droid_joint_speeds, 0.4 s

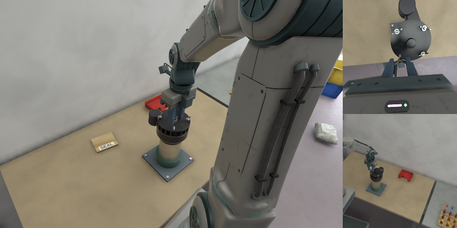R joints 43 5 8 126 -1 49 -29, 353 -208 1078, 0 0 -100, -10 -99 0, 31. Torso joints 579. Base. Camera 65 210 1529, 45 -61 -65, -75 -66 10

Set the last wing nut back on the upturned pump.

[-0.02, 0.12, -0.01, 0.09, -0.03, -0.21, 0.02, 0.81, 0.000, 0.000, 0.000, 0.000]
